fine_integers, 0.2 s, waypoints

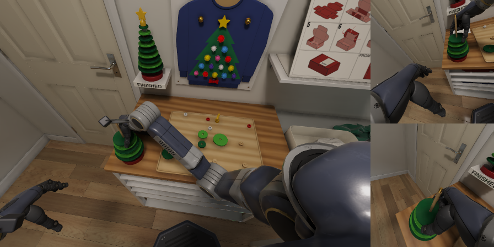R 528 72 148, -3 39 -92, 100 9 0, 52, tips 15 1 124, 15 92 126, 6 44 63, -10 43 56, -22 42 51. L 332 272 167, 0 -26 -97, -100 0 0, 96, tips 15 12 123, 21 -106 124, 4 -106 125, -13 -107 122, -28 -104 102. Base. Head -22 50. Camera 104 -27 655, 60 -24 -77, -37 -93 0
52762,7183,14847,-18989,-20871,-3879,5232,1528,106,12444,1540,9231,12574,629,4444,6297,-980,4262,5592,-2207,4187,5061,33179,27188,16692,20782,-20838,2707,9600,1510,1203,12308,2107,-10566,12423,400,-10620,12530,-1251,-10688,12155,-2811,-10438,10221,0,0,0,-3839,8722

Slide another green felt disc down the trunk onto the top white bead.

52738,7179,14866,-19005,-20860,-3864,3844,1433,108,12444,1446,9233,12574,631,4449,6294,-988,4278,5580,-2175,4190,5051,33195,27197,16677,20785,-20842,2713,9600,1510,1203,12307,2107,-10566,12423,400,-10620,12530,-1251,-10688,12155,-2811,-10438,10221,-4,2,0,-3834,8722
